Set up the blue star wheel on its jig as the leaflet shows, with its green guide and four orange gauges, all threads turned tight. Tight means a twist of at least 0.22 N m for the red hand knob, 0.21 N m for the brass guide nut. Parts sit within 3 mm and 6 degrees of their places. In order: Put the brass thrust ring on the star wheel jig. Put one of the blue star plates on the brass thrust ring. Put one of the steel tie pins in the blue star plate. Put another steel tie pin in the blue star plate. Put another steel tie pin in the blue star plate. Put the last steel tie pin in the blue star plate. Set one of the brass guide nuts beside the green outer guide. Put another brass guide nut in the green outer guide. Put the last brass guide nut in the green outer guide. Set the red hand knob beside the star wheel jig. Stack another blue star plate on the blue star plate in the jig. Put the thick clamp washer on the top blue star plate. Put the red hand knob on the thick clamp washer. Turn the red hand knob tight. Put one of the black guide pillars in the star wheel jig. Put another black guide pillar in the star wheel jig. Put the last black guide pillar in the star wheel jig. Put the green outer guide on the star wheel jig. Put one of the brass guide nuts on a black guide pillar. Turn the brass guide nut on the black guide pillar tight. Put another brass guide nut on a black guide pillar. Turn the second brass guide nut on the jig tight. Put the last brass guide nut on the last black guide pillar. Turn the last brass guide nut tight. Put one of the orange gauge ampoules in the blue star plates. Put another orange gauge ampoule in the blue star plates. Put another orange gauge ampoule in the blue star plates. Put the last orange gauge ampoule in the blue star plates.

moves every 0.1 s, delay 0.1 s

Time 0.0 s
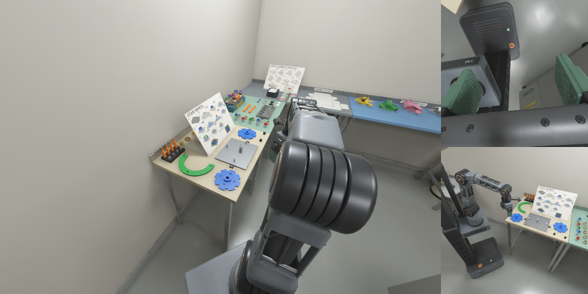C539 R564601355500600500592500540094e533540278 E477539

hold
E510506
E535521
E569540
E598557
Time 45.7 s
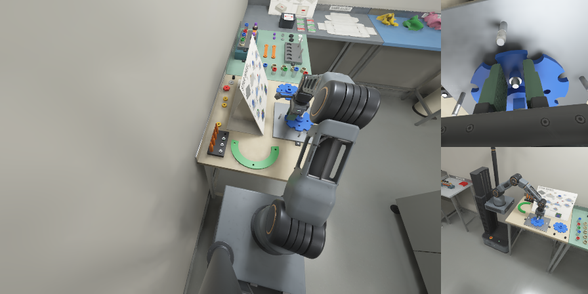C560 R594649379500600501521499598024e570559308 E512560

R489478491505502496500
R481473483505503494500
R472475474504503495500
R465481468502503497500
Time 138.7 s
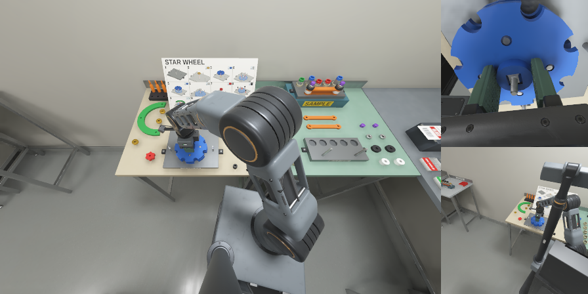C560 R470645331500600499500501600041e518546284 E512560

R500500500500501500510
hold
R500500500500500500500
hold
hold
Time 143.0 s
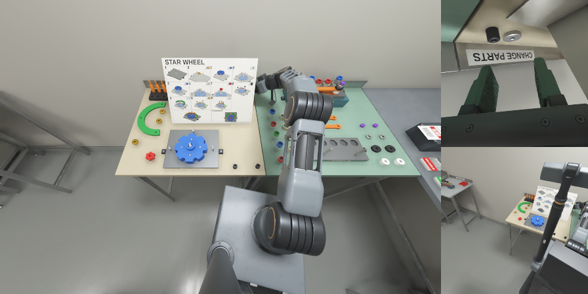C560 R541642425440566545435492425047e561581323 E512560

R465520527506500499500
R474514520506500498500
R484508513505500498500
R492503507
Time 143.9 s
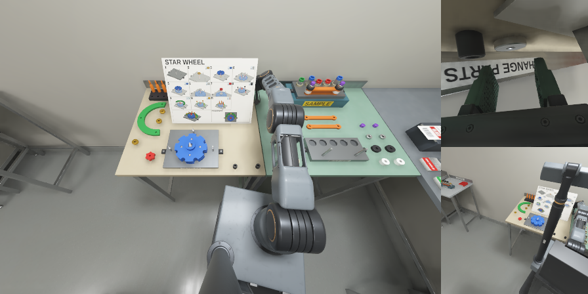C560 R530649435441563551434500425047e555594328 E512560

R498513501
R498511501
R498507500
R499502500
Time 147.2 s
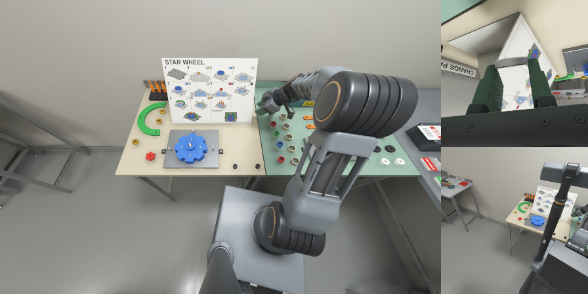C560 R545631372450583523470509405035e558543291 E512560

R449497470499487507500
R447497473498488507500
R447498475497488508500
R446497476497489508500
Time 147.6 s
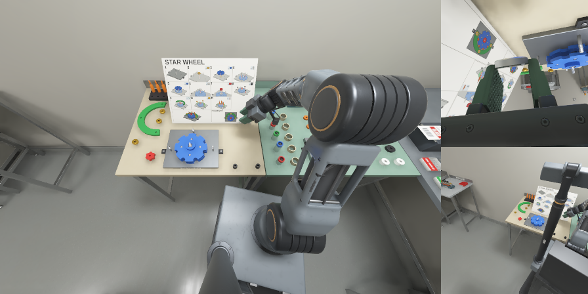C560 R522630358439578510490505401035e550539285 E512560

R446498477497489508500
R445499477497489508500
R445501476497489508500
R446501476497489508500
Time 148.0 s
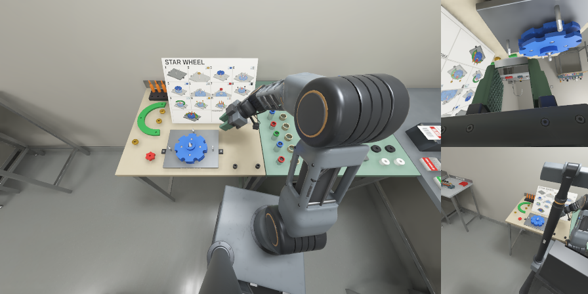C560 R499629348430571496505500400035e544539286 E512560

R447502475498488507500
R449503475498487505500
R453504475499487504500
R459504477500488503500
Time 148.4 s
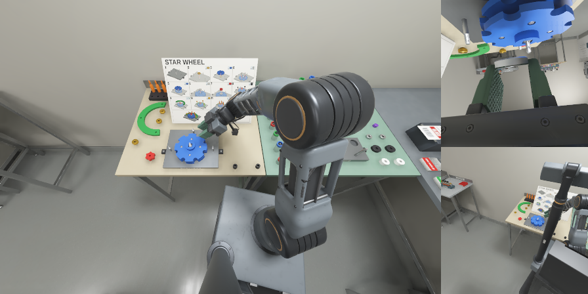C560 R480630338426565483520498402035e538541287 E512560

R471504483501491502500
R482503489501494502500
R492502494500497501500
hold
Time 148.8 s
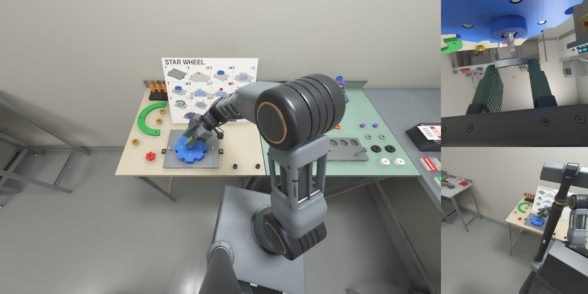C560 R467632331427563474533500406035e532543288 E512560

R500500500
hold
hold
R500503500
R501508500
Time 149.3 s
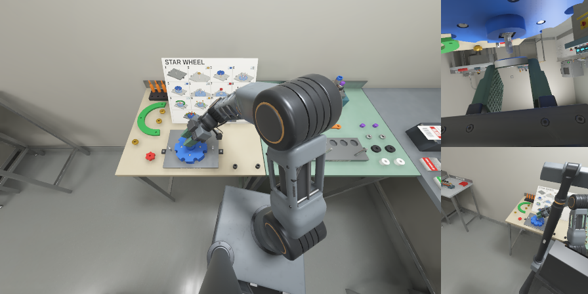C560 R466632330427563473534500406035e532543288 E512560

R501511500
R501512501
R500511500
R500510500
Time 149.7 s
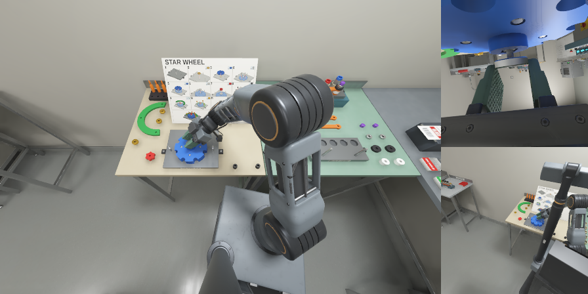C560 R467636330427563473534500406035e531545291 E512560

hold
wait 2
R500501500500500500510
hold
hold
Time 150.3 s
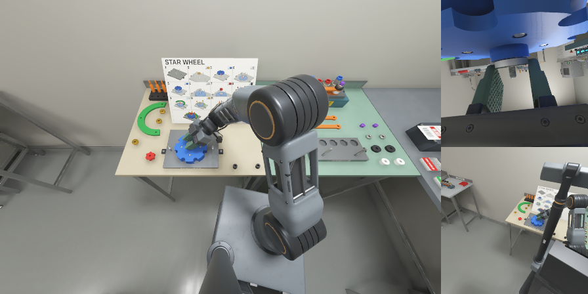C560 R466638330427563473534500406035e530546292 E512560

hold
hold
hold
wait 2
R500494500
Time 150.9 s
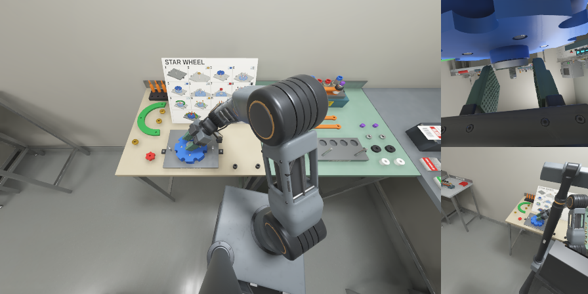C560 R466639330427563473534500406045e530546292 E512560

R498488499501499500513
R489489495504493498500
R479494490507486497500
R470499489512480496500
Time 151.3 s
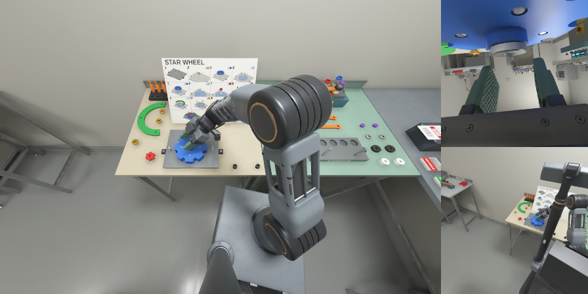C560 R462635328431566469544504410055e528545290 E512560

R468502489516476495500
R469504490518473494500
R472506493518472494500
R472509495518472492500
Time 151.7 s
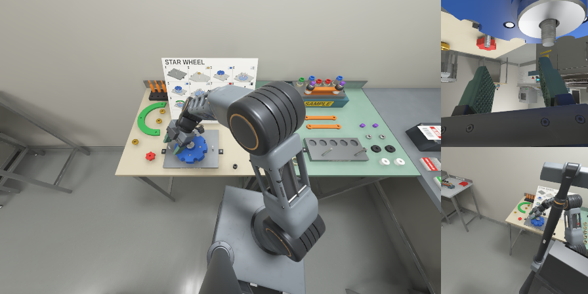C560 R449636324450579465575519437058e519548289 E512560

R470511496518474490500
R469513497519473490500
R471514499520472490500
R474515500520471491500
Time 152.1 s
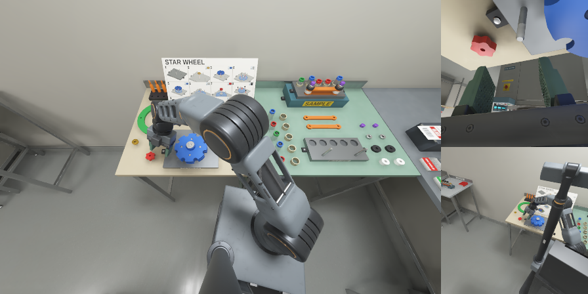C560 R436642323476594474596518477058e506556288 E512560

R474514501520471491500
R475514502518472491500
R476513502515475491500
R481510501511482493500
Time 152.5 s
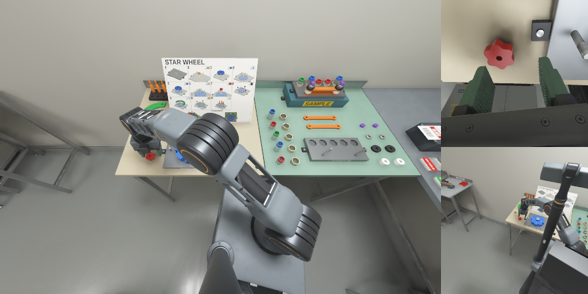C560 R426648323496600493598505521058e495566286 E512560

R487507500507489496500
R495503500503495498500
R499501500501499500500
R500500500
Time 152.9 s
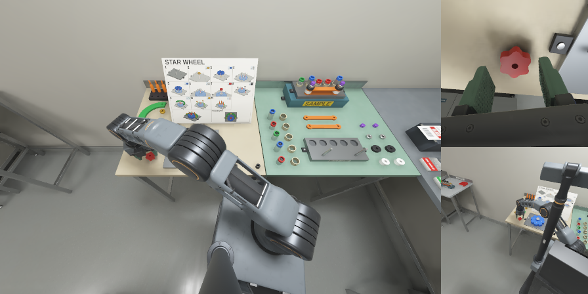C560 R422650323501600500595500531058e491570285 E512560

hold
R500501500
R501506500500500500500
R501511500
R501514501
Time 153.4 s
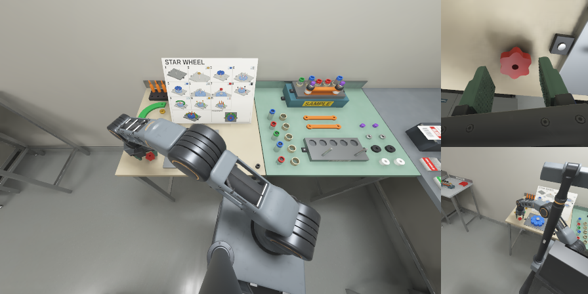C560 R422651323500600500595500531058e491571285 E512560

R500514501
R500509500
hold
hold
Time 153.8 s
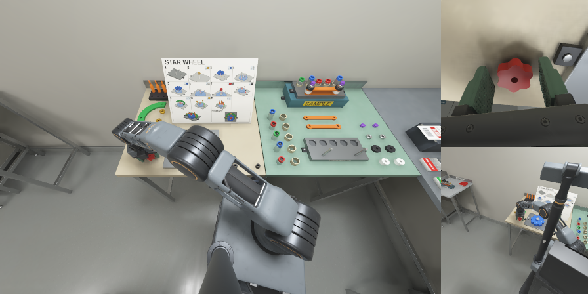C560 R422656324500600500595500531058e490573286 E512560

R500499500500500500460
R500500500500500500460
R500500500500500500460
R500500500500500500460
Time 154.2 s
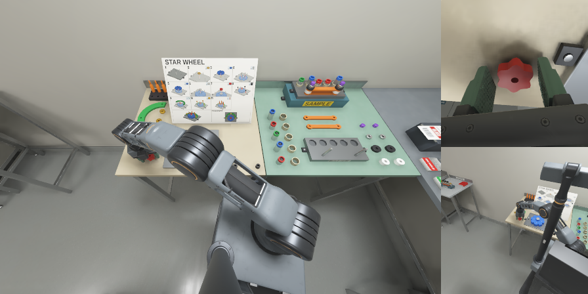C560 R422656324500600500595500531051e490573286 E512560

R500500500500500500460
R500500500500500500490
R501500500500500500490
R501500500500500500490
hold
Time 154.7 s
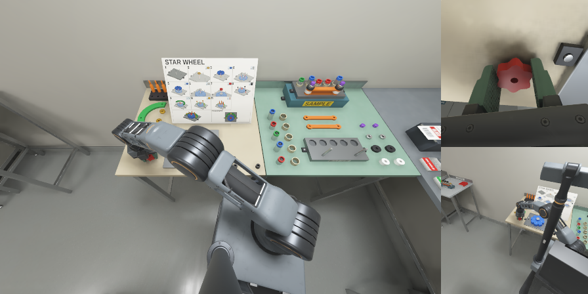C560 R422656324500600500595500531041e490573286 E512560

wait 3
R500494500500499500500
R503487501500497500500
R512479502500489500500
R521475503500480500500
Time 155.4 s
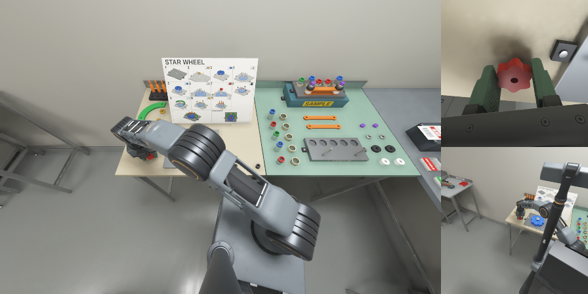C560 R425651324500600500593500538041e493569285 E512560

R530474504500471500500
R536476506500465500500
R539479507500463500500
R539482506500462499500
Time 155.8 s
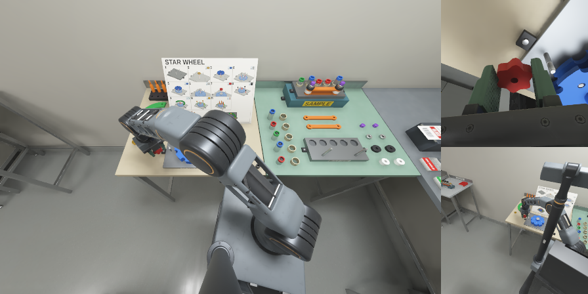C560 R436642326499600500570500572041e500559284 E512560

R539485506500462499500
R539487506500463499500
R539488506500463500500
R538489506500463500500
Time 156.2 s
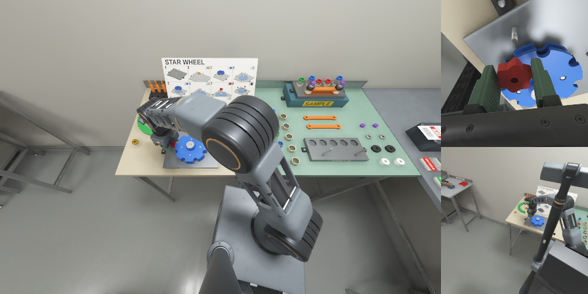C560 R455635329500600500515500599041e514547281 E512560

R535492506500465499500
R532495506500468499500
R523500504500477500500
R514503502500487500500
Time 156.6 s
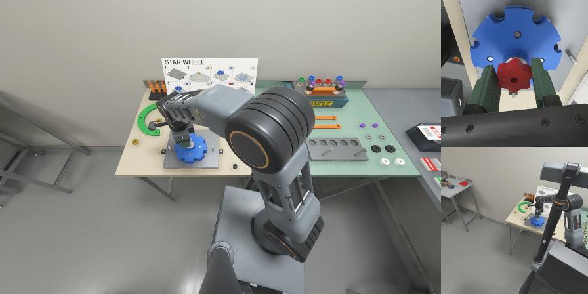C560 R468633331500600499471500596041e522542280 E512560

R506503501500494499500
hold
hold
hold
R499503500
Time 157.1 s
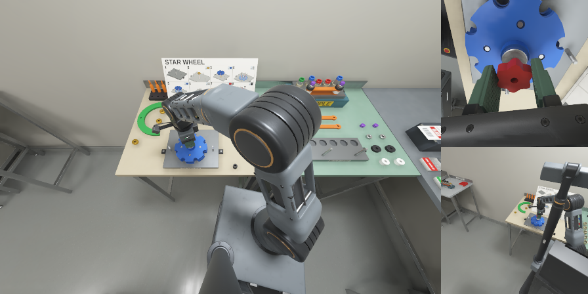C560 R470634331501600499466501594041e522542280 E512560

R499507500
R500509500
R500507500
R500505500
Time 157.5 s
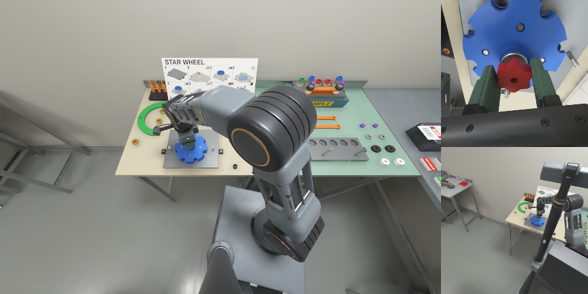C560 R470637331501600499466501594041e521543281 E512560

hold
hold
R499501500500522501500
R500501500500545501500
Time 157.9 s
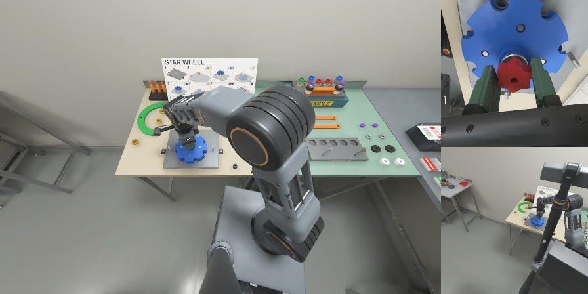C560 R470637331500600499477501597041e521543281 E512560

R500501500500555500500
R500501500500556500500
R500501500500556500500
R500501500500557500500
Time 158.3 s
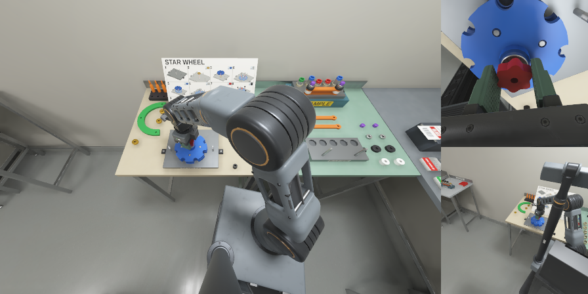C560 R470637331500600499544500590041e521543281 E512560

R500501500501557500500
R500501500501556500500
R500501500500556500500
R500501500500557500500
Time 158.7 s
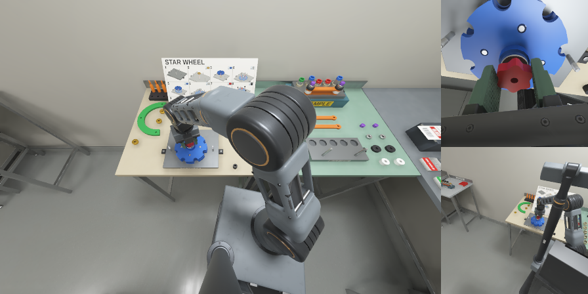C560 R470637331500600500598500519041e521543281 E512560

R500501500500556500500
R500501500500556500500
R500501500500556500500
R500501500500557500500
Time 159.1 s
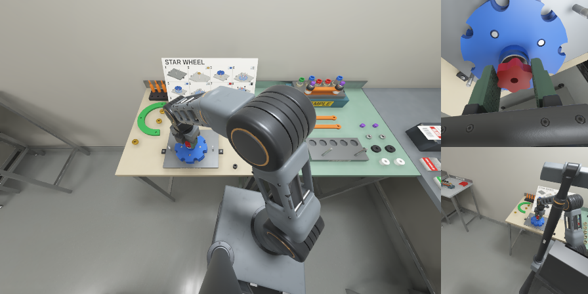C560 R470637331500600500581500442041e521543281 E512560

R500501500500557500500
R500501499500557500500
R500501499500556500500
R500501499500556500500
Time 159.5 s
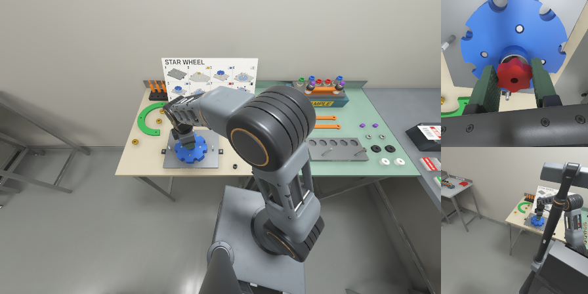C560 R470637331500600500514500401041e521543281 E512560

R500501499500557500500
R500501499500552500510
R500501499499534500509
hold
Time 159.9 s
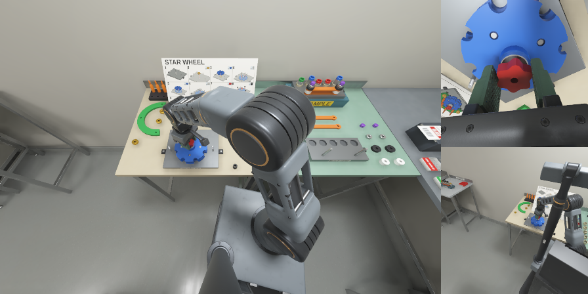C560 R470638331500600499447500415044e521543281 E512560

R500500500
hold
hold
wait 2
R500500500500476500500
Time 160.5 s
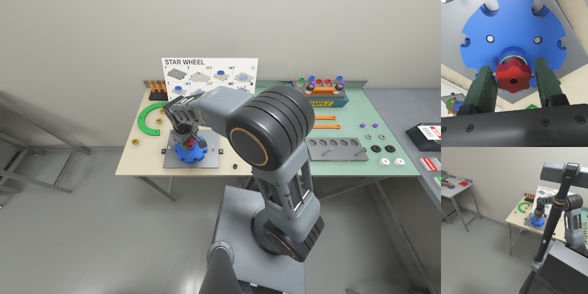C560 R470638331500600499446499416050e521543281 E512560

R500500500500451500500
R500500500500440500500
R500500500500439500500
R500501500500440500500
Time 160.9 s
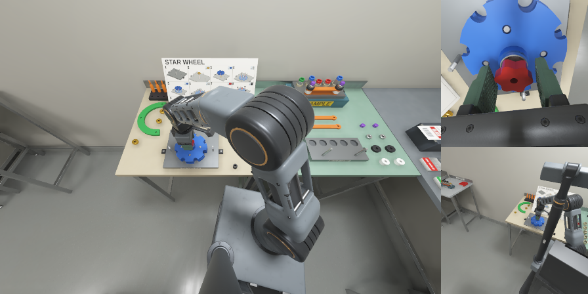C560 R470638331501600499520499402050e521543281 E512560

R500501500500439500500
R501500500500439500500
R501500500500440500500
R500500500500439500500
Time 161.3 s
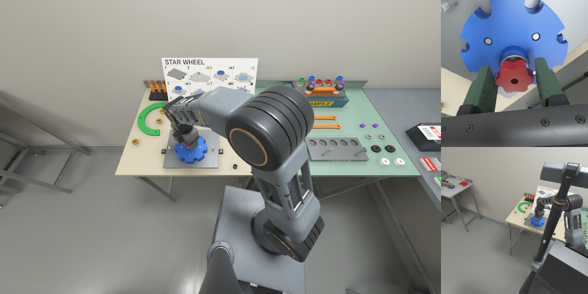C560 R470638331501600500589499454050e521543281 E512560

R500500500500439500500
R500500500500440500500
R500500500499440500500
R500501500499439500500
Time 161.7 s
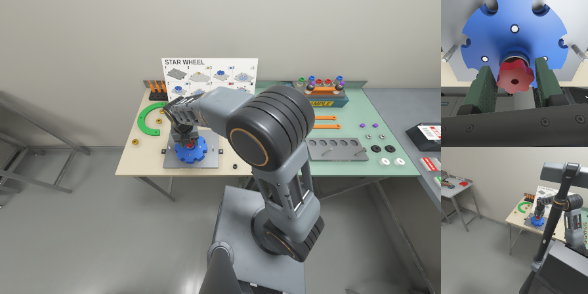C560 R470638331500600500592500540050e521543281 E512560

R500501500500439500500
R501500500500440500500
R500499500500440500500
R500500500500440500500
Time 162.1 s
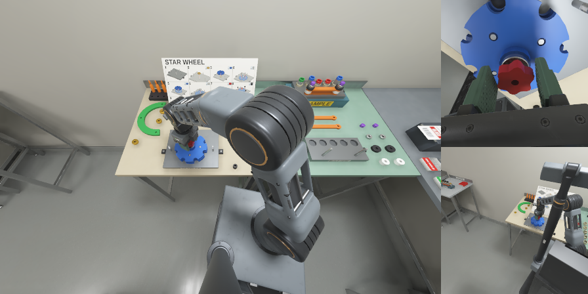C560 R470638331500600499527500596050e521543281 E512560

R500500500500440500500
R500500500500440500500
R500500500500440500500
R500500500500440500500
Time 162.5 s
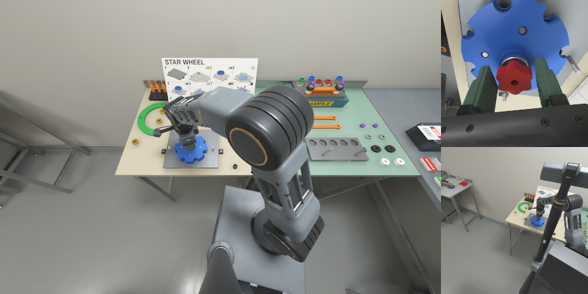C560 R470638331500600500443501582050e521543281 E512560

R500500500500439500500
R500500500500439500500
R501500500500440500500
R501500500500440500500
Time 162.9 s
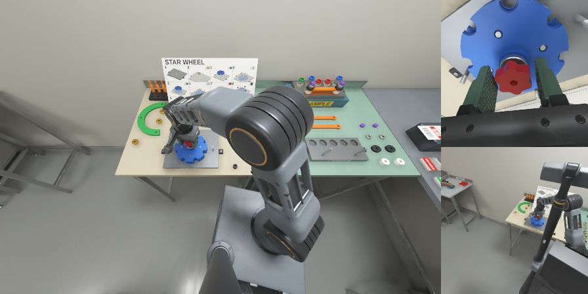C560 R470638331501600500402501518050e521543281 E512560

R500500500500444500460
R500500500500464500460
R500500500500487500460
hold
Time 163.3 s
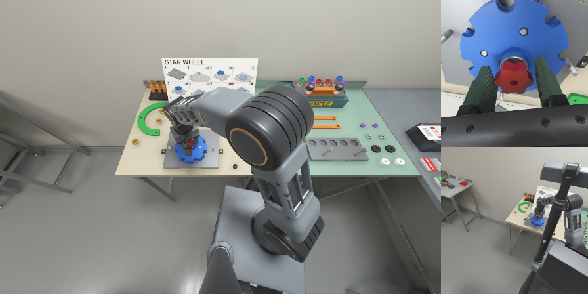C560 R470638331501600500411500455050e521543281 E512560

R500499500500500500500
hold
hold
hold
hold
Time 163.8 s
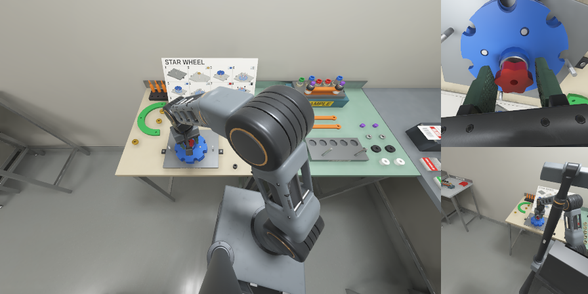C560 R470638331501600500411500455046e521543281 E512560

R500500500500500500460
R500500500500500500490
R500500500500500500490
R500500500500500500490
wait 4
R500500500500525500500
R500500500500549500500
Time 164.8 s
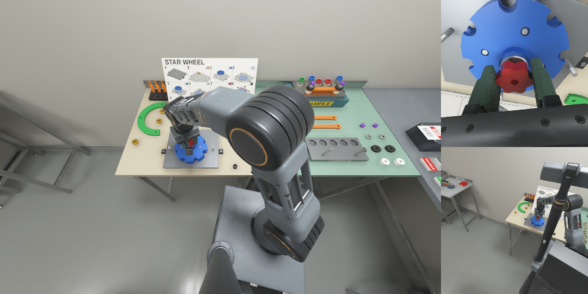C560 R470638331501600500409501458041e521543281 E512560

R500500500500560500500
R500500500500560500500
R500500500500560500500
R500500500500560500500
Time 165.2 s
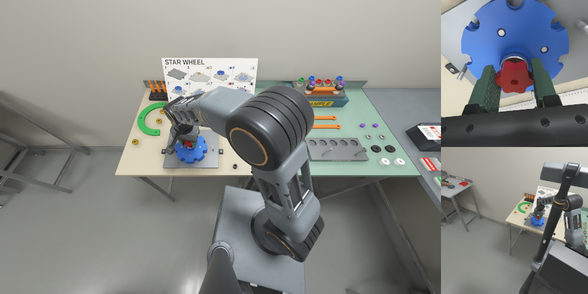C560 R470638331501600500409501542041e521543281 E512560

R500500500500560500500
R500500500500560500500
R500500500500561500500
R500500500500561500500
